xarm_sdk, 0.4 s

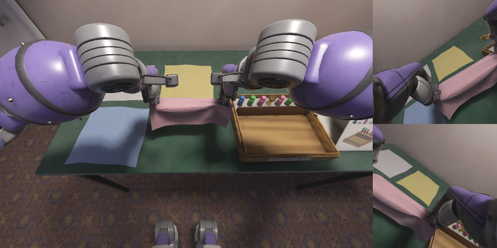R 442 -111 978, -1 0 -100, 100 3 -1, 0, tips 16 40 124, 22 51 126, 3 46 125, -12 47 121. L 436 91 978, 0 0 -100, -100 -2 0, 0, tips 15 -40 123, 22 -46 124, 2 -47 125, -12 -47 122. Base. Head 0 58. Camera 157 0 1295, 53 0 -85, 0 -100 0
right.set_servo_cartesian([442.3, -111.2, 978.3, -179.7, -0.1, 91.5])
right.set_gripper_position(0)
right.move_thumb(16.1, 39.5, 124.1)
right.move_index(22.5, 50.8, 125.9)
right.move_middle(3.4, 46.3, 125.0)
right.move_ring(-12.5, 46.9, 121.2)
left.set_servo_cartesian([436.0, 90.7, 978.1, 180.0, -0.1, -88.6])
left.set_gripper_position(0)
left.move_thumb(14.6, -39.6, 122.8)
left.move_index(21.7, -45.5, 124.0)
left.move_middle(2.3, -46.9, 125.1)
left.move_ring(-12.4, -47.3, 121.8)
base.move(0.0, 0.0, 0.0)
head.move(-0.1, 58.0)

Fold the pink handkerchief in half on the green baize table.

right.set_servo_cartesian([442.3, -111.5, 978.1, -179.6, -0.1, 91.5])
right.set_gripper_position(4)
right.move_thumb(18.9, 66.7, 111.8)
right.move_index(18.6, 31.1, 116.6)
right.move_middle(4.9, 38.4, 120.5)
left.set_servo_cartesian([436.0, 91.0, 978.0, 179.9, -0.1, -88.6])
left.move_thumb(18.0, -63.4, 112.0)
left.move_index(18.5, -31.1, 116.9)
left.move_middle(4.5, -38.7, 120.7)
left.move_ring(-12.4, -47.4, 121.9)
